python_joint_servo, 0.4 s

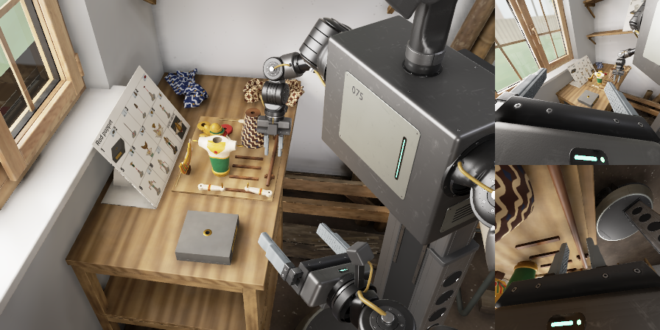R joints -51 34 45 85 -72 -10 -17, 51 -566 790, 20 28 -94, -80 60 0, 34. L joints 34 52 -14 139 -45 20 -116, 379 128 1304, 7 -100 -7, -92 -4 -39, 110. Torso joints 872. Base. Camera 642 552 1941, -29 -66 -69, -90 44 -5
right.servo_j([-0.898, 0.588, 0.784, 1.475, -1.263, -0.174, -0.289])
right.gripper.move(0.034)
left.servo_j([0.600, 0.911, -0.239, 2.432, -0.781, 0.346, -2.027])
left.gripper.move(0.110)
torso.move(0.872)
base.move(0.000, 0.000, 0.000)

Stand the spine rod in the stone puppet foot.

right.servo_j([-0.851, 0.571, 0.728, 1.426, -1.212, -0.198, -0.336])
left.servo_j([0.599, 0.912, -0.238, 2.432, -0.780, 0.347, -2.028])
